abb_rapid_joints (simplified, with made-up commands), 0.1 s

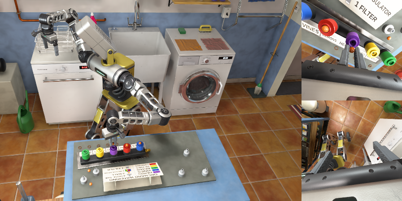R joints 19 133 17 111 -35 104 -152, 251 -316 418, 0 0 -100, 0 -100 0, 110. L joints 37 80 -29 121 -92 101 -72, 342 362 145, 0 -1 -100, 95 -30 0, 15. Torso joints 390. Base. Camera 991 1098 1316, -60 -46 -65, -66 75 8
T_ROB_R: MoveAbsJ [18.6,133.3,17.3,111.1,-35.5,103.9,-152.2], v10, fine, tool0;
T_ROB_R: g_MoveTo 110.0;
T_ROB_L: MoveAbsJ [37.3,80.1,-29.5,120.8,-92.4,100.7,-71.6], v10, fine, tool0;
T_ROB_L: g_MoveTo 14.8;
Set_torso [390.0];
Set_base [0.0,0.0,0.0];

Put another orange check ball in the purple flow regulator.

T_ROB_L: MoveAbsJ [36.5,80.4,-29.9,119.4,-93.4,99.6,-73.3], v150, fine, tool0;
T_ROB_L: g_MoveTo 9.9;
